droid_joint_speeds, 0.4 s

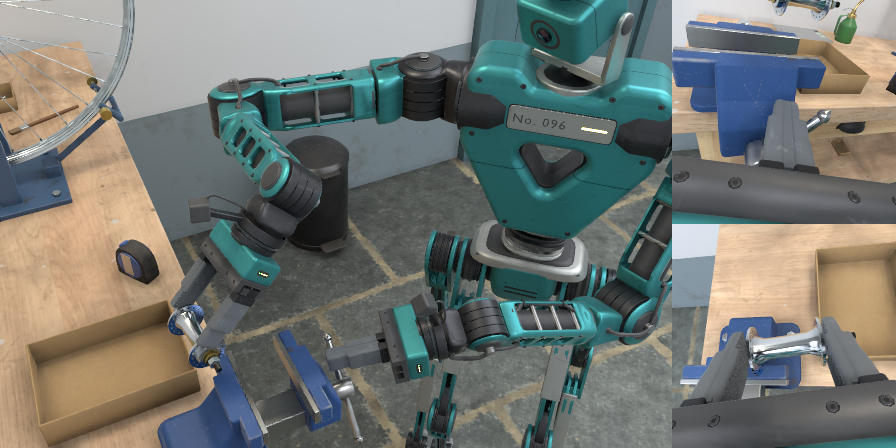R joints 85 62 -76 106 -134 90 77, 549 -390 197, 57 -43 -70, -60 -80 0, 68. L joints 26 -10 -44 87 36 -35 158, 474 -229 95, 46 -87 -17, -88 -47 0, 0. Torso joints 214. Camera 1047 -21 841, -73 -26 -64, -33 94 -1

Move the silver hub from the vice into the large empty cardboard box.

[-0.28, 0.57, 0.03, -0.25, 0.15, -0.94, -0.67, 0.38, 0.00, 0.00, 0.00, 0.00, 0.00, 0.00, 0.00, 0.99, 0.000]
